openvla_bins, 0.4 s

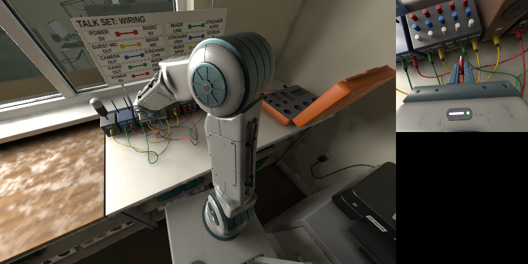R -208 -54 677, -12 21 97, 97 -19 16, 10. Base. Camera 548, 0 -66 -75

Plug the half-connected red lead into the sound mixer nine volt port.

110 131 150 128 110 105 0 128 128 128
